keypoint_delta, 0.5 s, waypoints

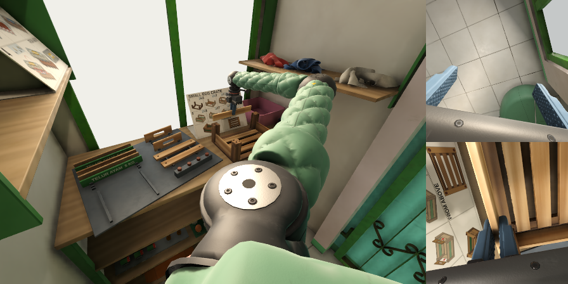R 128 483 1041, 0 100 0, 50 0 -87, 8. L -529 611 -408, -11 98 -14, 7 15 99, 110. Base. Head -72 34. Camera 662, 0 56 83, 100 0 0

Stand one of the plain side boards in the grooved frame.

R524512511510500497502500510 L500500500501499500500500500 B500500501
